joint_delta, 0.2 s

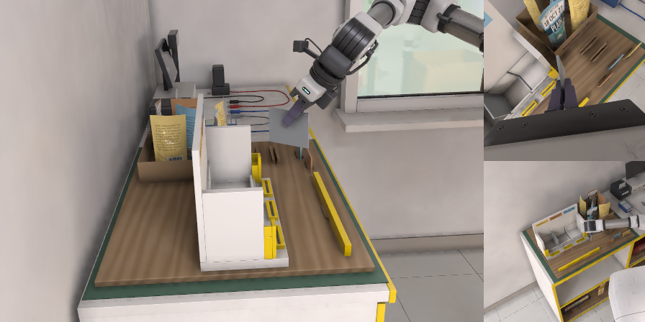R joints 33 110 -89 115 -108 87 96, 764 163 177, 58 -14 -80, -21 -98 1, 4. Torso joints 627. Base. Camera 499 1170 527, 32 -86 -40, -94 -34 -3

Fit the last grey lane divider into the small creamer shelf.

R458477496460481426381496
